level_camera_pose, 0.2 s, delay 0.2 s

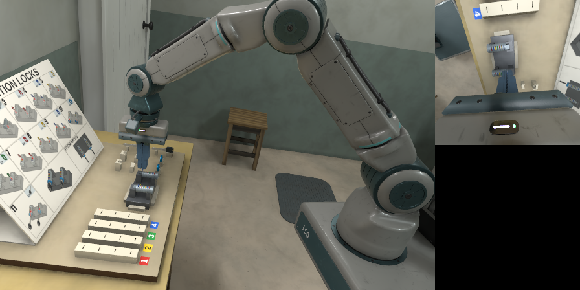R -130 463 720, 0 100 0, -100 0 3, 0. Base. Camera 1390, 7 47 88, 99 -14 0
R468616430500600500400500503000 B500500500

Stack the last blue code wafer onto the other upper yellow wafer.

R468617431499600501400499503000
